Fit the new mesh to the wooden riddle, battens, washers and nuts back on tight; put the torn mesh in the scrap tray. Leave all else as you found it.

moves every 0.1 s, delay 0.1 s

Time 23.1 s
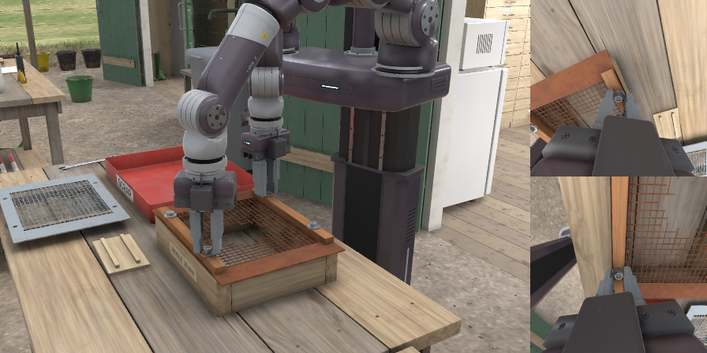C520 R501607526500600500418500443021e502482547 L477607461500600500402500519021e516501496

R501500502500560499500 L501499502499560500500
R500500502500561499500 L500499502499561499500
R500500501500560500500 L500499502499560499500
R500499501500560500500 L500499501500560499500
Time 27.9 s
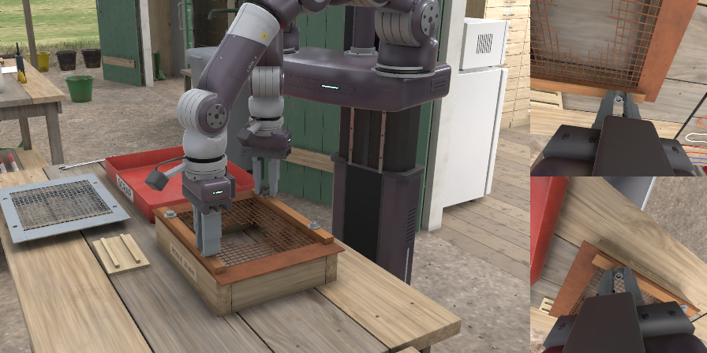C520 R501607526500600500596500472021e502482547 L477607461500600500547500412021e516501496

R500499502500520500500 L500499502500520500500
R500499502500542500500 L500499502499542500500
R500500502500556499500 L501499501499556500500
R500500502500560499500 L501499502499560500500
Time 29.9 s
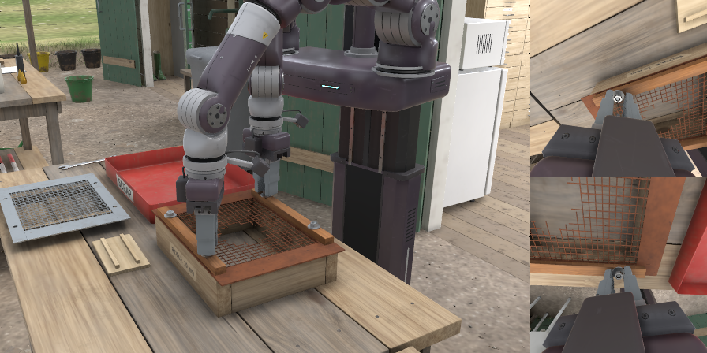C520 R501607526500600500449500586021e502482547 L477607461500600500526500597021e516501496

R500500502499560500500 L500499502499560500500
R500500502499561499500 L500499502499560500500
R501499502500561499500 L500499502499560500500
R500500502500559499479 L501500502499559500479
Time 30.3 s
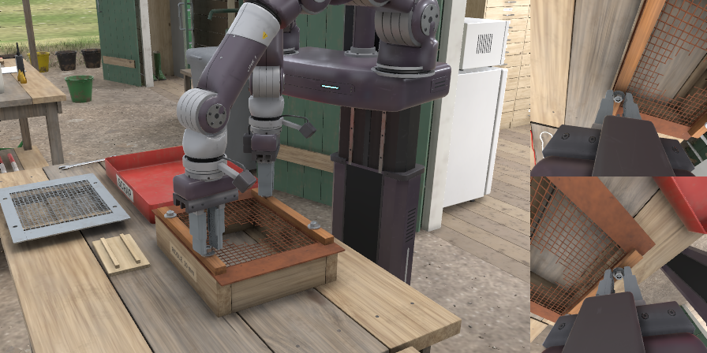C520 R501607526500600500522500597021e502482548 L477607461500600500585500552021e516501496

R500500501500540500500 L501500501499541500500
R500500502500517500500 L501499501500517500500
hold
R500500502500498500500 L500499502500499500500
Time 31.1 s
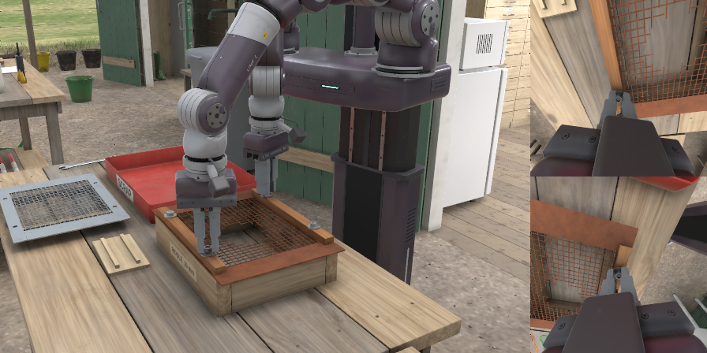C520 R501607526499600500550500587012e503482548 L477607461500600500597500524012e516501496

R500499502500441500500 L501499502501444501500
R500499502500440501500 L501499502500443501500
R500499502500440501500 L501499502500443500500
R500499502500441501500 L501499502501444500500
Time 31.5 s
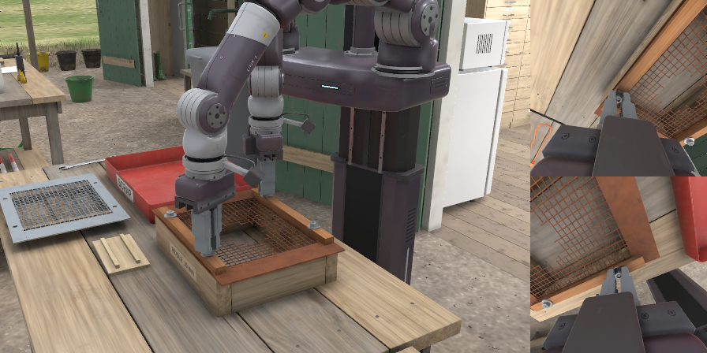C520 R501607526500600500456500590012e503482548 L477607461500600500540501592012e516501496

R500499502500441500500 L501499502501444500500
R500499502500440501500 L501499502501444500500
R500499502500441501500 L501499502500444500500
R500499502500441501500 L501499502500443501500
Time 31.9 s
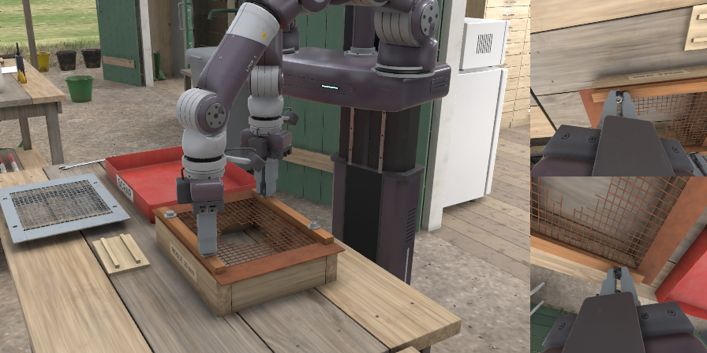C520 R501607526500600500407500536012e502482547 L477607461500600500471500596012e516501496

R500499502500441501500 L501499503501443501500
R500499502500440501500 L501498503501444501500
R500499502500441501500 L501498503501444500500
R500499502500441501500 L501498503501444500500
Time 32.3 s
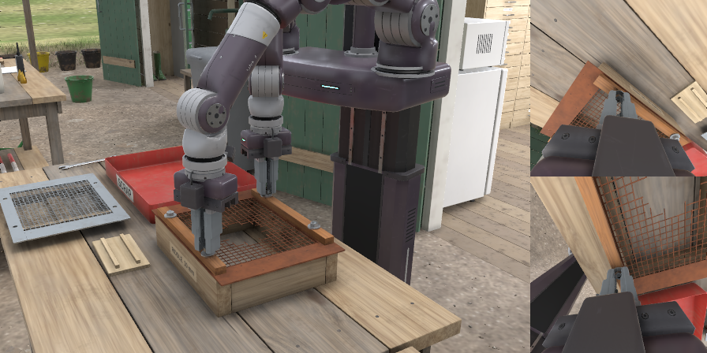C520 R501607526500600500412500453012e502482547 L477606461500600500410500543012e516501496

R500499502500440501500 L501498503501443501500
R500499502500441501500 L501498503500444501500
R500499502500441501500 L500498503500444501500
R500499502500441501500 L500498503501444501500
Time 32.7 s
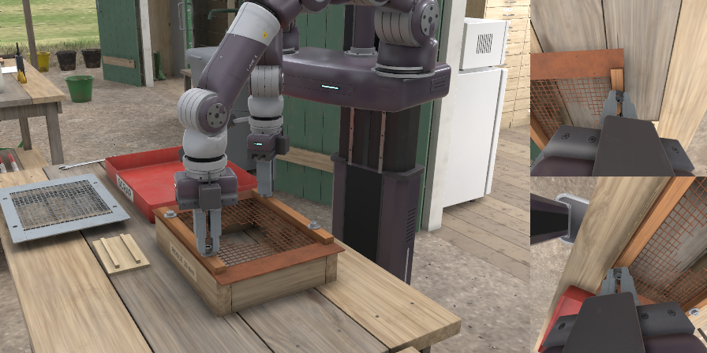C520 R501607526500600500490500401012e502482547 L477606461500600499411500454012e516501496

R500498502500441501500 L500498503501444501500
R500498502500441500500 L500498503501444500500
R500498502500441500500 L500498503500444500500
R500498502499443500500 L500498502500446501500
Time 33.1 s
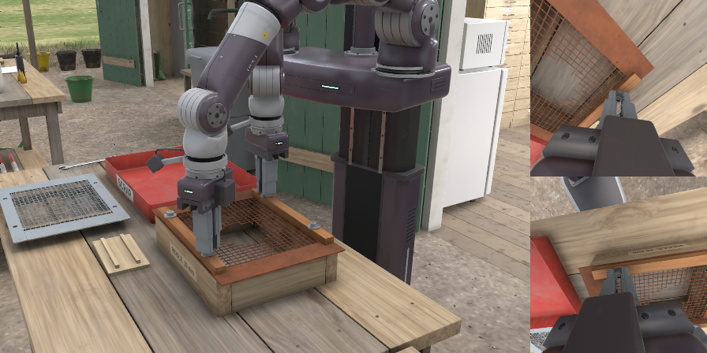C520 R501607526500600500560500420012e502482547 L477606461500600500463500407012e516501496

R500500502499460500500 L500499502500462501500
R500500501500482500500 L500499502500483500500
hold
L500499502500500500500
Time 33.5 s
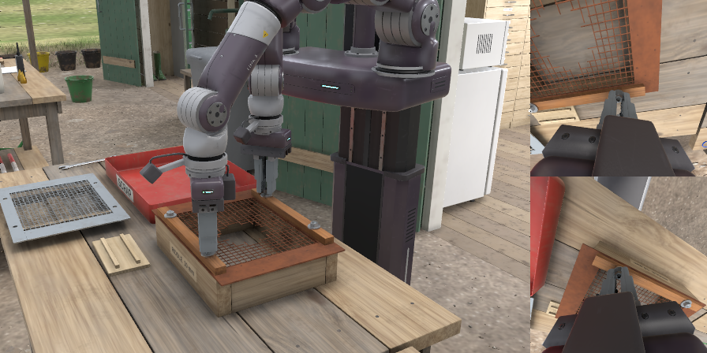C520 R501606526500600500594500465012e502481547 L477606461500600500516500401012e516501496

hold
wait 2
R499499503
hold
R499500503
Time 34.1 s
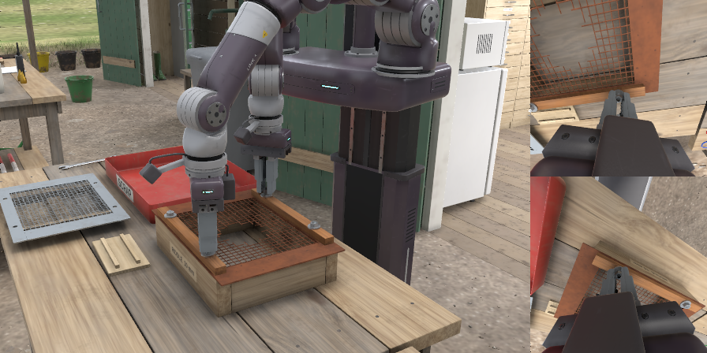C520 R501606526500600500594500466012e502481547 L477606461500600500516500401012e516501496

R499500503
hold
R499498503
R499492503500501501500 L500498502
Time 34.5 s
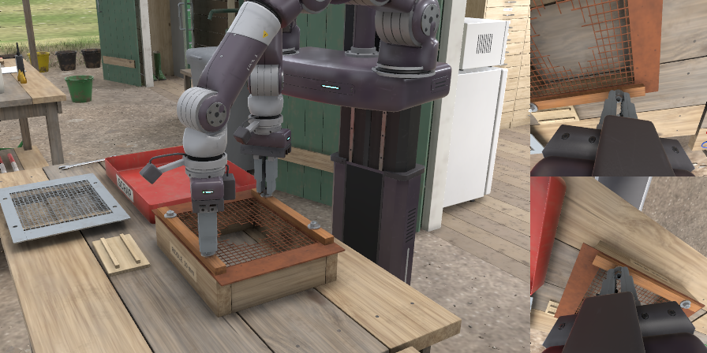C520 R501606526500600500594500466012e502481547 L477606461500600500516500401012e516501496

R497486502500503501500 L500496502
R491480499500507500500 L501493502500502500500
R483479497500511500500 L502491502500505500500
R471483493500517500500 L503491501500509500500
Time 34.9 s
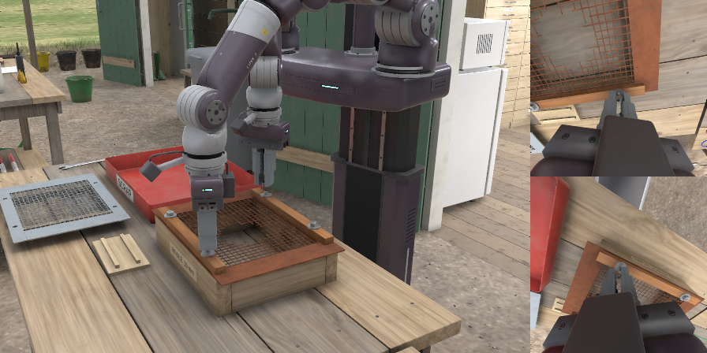C520 R499601526500600500592500461012e501477550 L477605461500600500515500401012e516500496

R460489489500522500500 L503491501500512500500
R450496487500527500500 L503492501500514500500
R445501486500529501500 L504492502500515500500
R443504486500529501500 L504492502500516499500
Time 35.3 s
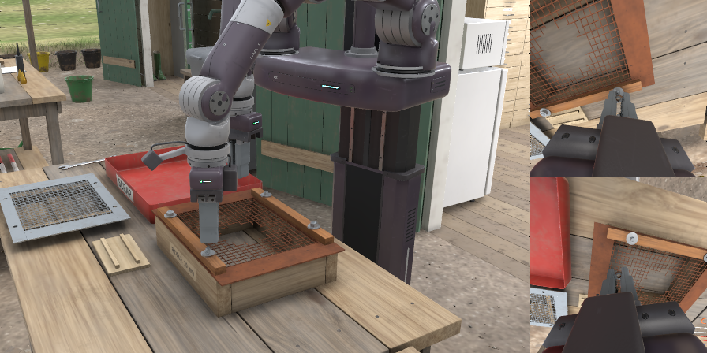C520 R481596520501600500572500431012e487476552 L478601461499600500496500400012e518496497

R444504485499529501500 L504492502500516499500
R444504485499529501500 L505492502500516500500
R444504485499529501500 L505493502500516500500
R445503486499529501500 L504494501499516500500
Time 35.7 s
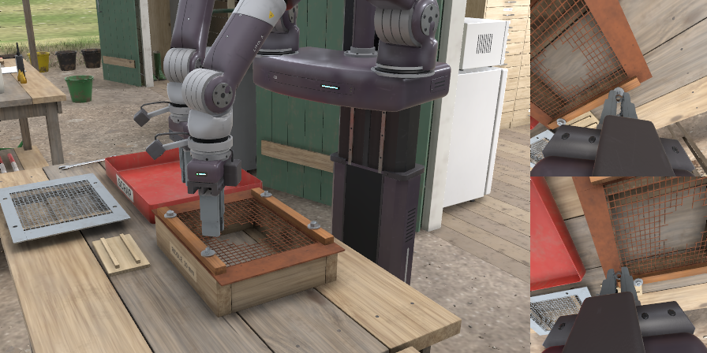C520 R461598514501600500543500410012e477482551 L480598461500600500476500403012e519494497

R449503487500527501500 L504497501499515500500
R458503489500522501500 L503501501500512500500
R468503492499517501500 L503504501500509499500
R481501496499510501500 L502507501500505500500
